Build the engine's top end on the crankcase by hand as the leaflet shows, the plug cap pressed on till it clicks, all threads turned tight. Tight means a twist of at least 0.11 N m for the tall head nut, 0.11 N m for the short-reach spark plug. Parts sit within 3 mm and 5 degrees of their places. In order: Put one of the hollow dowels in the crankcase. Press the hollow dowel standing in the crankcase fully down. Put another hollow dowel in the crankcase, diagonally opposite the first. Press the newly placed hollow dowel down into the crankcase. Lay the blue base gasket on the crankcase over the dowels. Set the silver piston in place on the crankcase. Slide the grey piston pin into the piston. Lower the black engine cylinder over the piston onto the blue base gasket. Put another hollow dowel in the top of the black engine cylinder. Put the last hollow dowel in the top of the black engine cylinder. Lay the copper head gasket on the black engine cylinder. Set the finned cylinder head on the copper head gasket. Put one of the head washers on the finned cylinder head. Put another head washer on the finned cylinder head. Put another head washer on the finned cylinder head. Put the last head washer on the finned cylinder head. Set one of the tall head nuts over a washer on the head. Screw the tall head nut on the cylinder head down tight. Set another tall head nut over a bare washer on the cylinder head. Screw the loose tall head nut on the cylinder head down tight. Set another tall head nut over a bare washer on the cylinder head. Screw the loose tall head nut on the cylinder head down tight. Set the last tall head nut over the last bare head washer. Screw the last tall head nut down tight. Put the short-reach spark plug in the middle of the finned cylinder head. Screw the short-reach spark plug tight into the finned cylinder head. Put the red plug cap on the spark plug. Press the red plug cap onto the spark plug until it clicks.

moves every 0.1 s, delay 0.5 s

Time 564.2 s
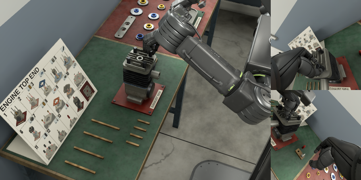C547 R549718557500600500401500513014t513520604i513558605m505537562r492534555l482533550e644673578 L519724514497600498600503507007t514476605i514451606m506462558r492466553l482465547e533651447

Lt501484496
Lt501484497
Li500513496
Li499513496
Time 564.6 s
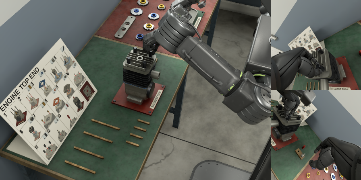C547 R549718557500600499401500513014t513520604i513558605m505537562r492534555l482533550e644673578 L519724514497600498600503507005t511475605i514453606m506462558r492466553l482465547e533651447

Lt498498500i503501500
Lt496502500i504498500
Li503497500
Lt500504500i500496500
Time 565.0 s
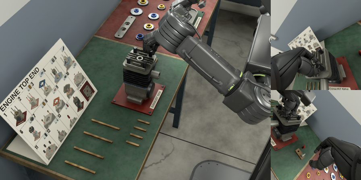C547 R549718557500600499401500513014t513520604i513558605m505537562r492534555l482533550e644673578 L519724514497600499600503507002t507472605i519454606m506462558r492466553l482465547e533651447

Lt506506500i494494500
Lt510506500i490495500
Lt510504500i491496500
Lt506497499i495503499
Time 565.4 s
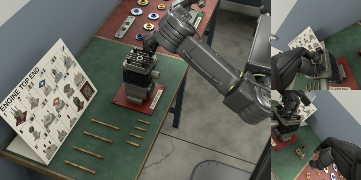C547 R549718557500600499401500513014t513520604i513558605m505537562r492534555l482533550e644673578 L519724514497600499600503507001t504472605i523455606m506462558r492466553l482465547e533651447

Lt503490498i500510498
Lt501485497i502515497
Lt498486497i502514497
Li502513496
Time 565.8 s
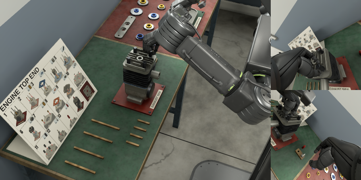C547 R549718557500600499401500513014t513520604i513558605m505537562r492534555l482533550e644673578 L519724514497600498600503507010t510478605i516448606m506462558r492466553l482465547e533651447

Lt498486496i502513495
hold
Lt500485496i502513495
hold
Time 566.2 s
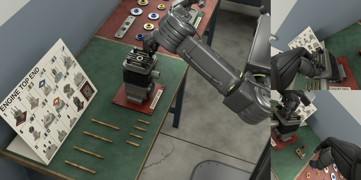C547 R549718557500600500401500513014t513520604i513558605m505537562r492534555l482533550e644673578 L519724514497600499600503507005t513475605i514452606m506462558r492466553l482465547e533651447

Lt501484496i502513495
Lt502484497
hold
Lt498497500i503502500
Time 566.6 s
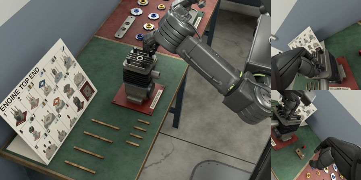C547 R549718557500600499401500513014t513520604i513558605m505537562r492534555l482533550e644673578 L519724514497600499600503507004t510475605i515453606m506462558r492466553l482465547e533651447

Lt496500500i504500500
L500500498t495501500i505499500
Lt498502499i501497499
Lt504505500i497495500
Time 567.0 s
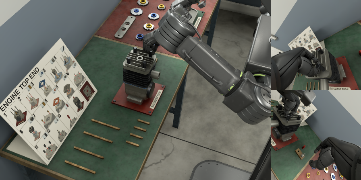C547 R549718557500600499401500513014t513520604i513558605m505537562r492534555l482533550e644673578 L519724514497600499600503507001t506472605i519454606m506462558r492466553l482465547e533651447

Lt509506500i491494500
Lt511505500i490496500
Lt508500499i493500499
Lt504493499i498507499
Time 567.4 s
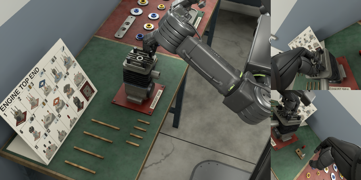C547 R549718557500600500401500513014t513520604i513558605m505537562r492534555l482533550e644673578 L519724514497600499600503507002t502472605i524454606m506462558r492466553l482465547e533651447

Lt501487497i501513497
Lt501485497i502514497
Lt498486497i502513496
hold
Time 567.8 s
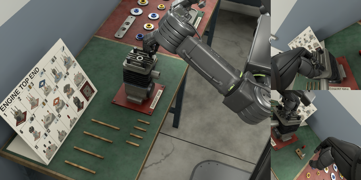C547 R549718557500600499401500513014t513520604i513558605m505537562r492534555l482533550e644673578 L519724514497600498600503507010t512478605i514448606m506462558r492466553l482465547e533651447

Lt498486496i503513495
Lt499485496
Li503513495
Lt502484496
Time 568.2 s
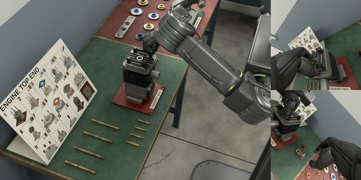C547 R549718557500600500401500513014t513520604i513558605m505537562r492534555l482533550e644673578 L519724514497600499600503507005t513475605i513452606m506462558r492466553l482465547e533651447

Lt502484497i501513496
hold
Li499513496
Lt497499500i503500500
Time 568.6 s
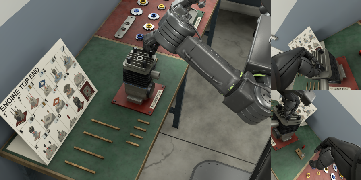C547 R549718557500600499401500513014t513520604i513558605m505537562r492534555l482533550e644673578 L519724514497600499600503507004t509475605i515453606m506462558r492466553l482465547e533651447

Lt496502500i505498500
Li503497500
Lt501504500i499495500
Lt507506500i493494500
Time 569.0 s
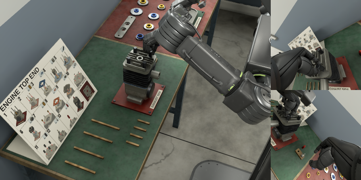C547 R549718557500600499401500513014t513520604i513558605m505537562r492534555l482533550e644673578 L519724514497600499600503507000t506471605i520455606m506462558r492466553l482465547e533651447

Lt511505500i490495500
Lt510502499i492498499
Lt506496499i496504499
Lt502490498i500511498
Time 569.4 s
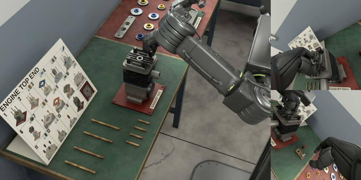C547 R549718557500600500401500513014t513520604i513558605m505537562r492534555l482533550e644673578 L519725514497600499600503507002t502473605i524453606m506462558r492466553l482465547e533651447

Lt501485497i502514497
Lt498486497i502513496
Li502513496
Lt498486496i502513495
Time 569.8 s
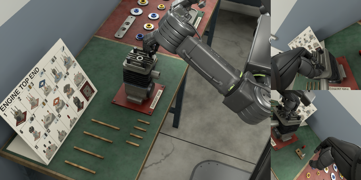C547 R549718557500600499401500513014t513520604i513558605m505537562r492534555l482533550e644673578 L519724514497600498600503507009t513477605i514448606m506462558r492466553l482465547e533651447

hold
Lt500485496
Li502513495
Lt501484497i503513496
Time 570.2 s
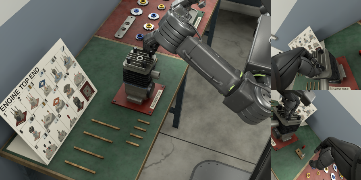C547 R549718557500600500401500513014t513520604i513558605m505537562r492534555l482533550e644673578 L519724514497600499600503507005t513475605i514452606m506462558r492466553l482465547e533651447

hold
Li500513496
Lt497498500i501501500
Lt496501500i503498500
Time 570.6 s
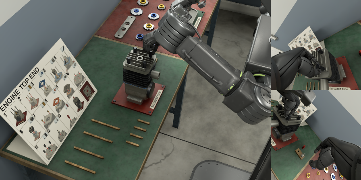C547 R549718557500600499401500513014t513520604i513558605m505537562r492534555l482533550e644673578 L519724514497600499600503507004t510474605i515453606m506462558r492466553l482465547e533651447

Lt495502500i503497500
Lt499503499i501496499
Lt505505500i496494500
Lt510505500i491494500
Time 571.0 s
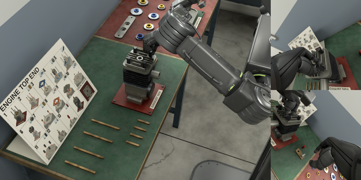C547 R549718557500600500401500513014t513520604i513558605m505537562r492534555l482533550e644673578 L519724514497600499600503507000t506471605i521455606m506462558r492466553l482465547e533651447

Lt511504500i490496500
Lt507499499i494502499
Lt503492498i498509498
Lt501486497i501514497
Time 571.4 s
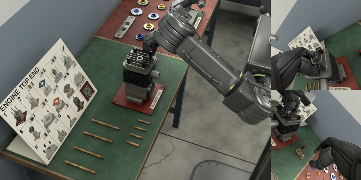C547 R549718557500600500401500513014t513520604i513558605m505537562r492534555l482533550e644673578 L519725514497600499600503507004t502473605i523452606m506462558r492466553l482465547e533651447

Lt498486497i502514497
hold
Lt498487497i502513496
Lt499486496i503513495
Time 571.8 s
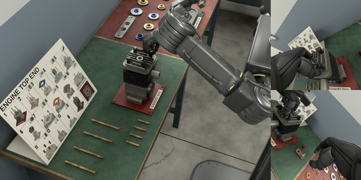C547 R549718557500600499401500513014t513520604i513558605m505537562r492534555l482533550e644673578 L519724514497600498600503507009t513477604i513449605m506462558r492466553l482465547e533651447

Lt500485496
Li503513495
L501500498t501484496
Lt502484497
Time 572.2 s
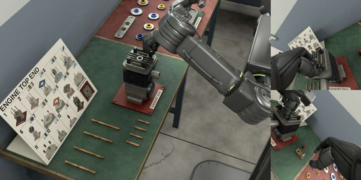C547 R549718557500600499401500513014t513520604i513558605m505537562r492534555l482533550e644673578 L519724514497600499600503507005t512475605i513453606m506462558r492466553l482465547e533651447

Li499513495
Lt497497500i503502500
Lt496499500i505501500
Lt495501499i505499499
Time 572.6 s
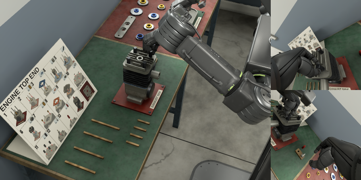C547 R549718557500600500401500513014t513520604i513558605m505537562r492534555l482533550e644673578 L519724514497600499600503507003t509474605i517454606m506462558r492466553l482465547e533651447

Lt497502499i502498499
Lt502505500i497495500
Lt508506500i492494500
Lt512505500i490495500
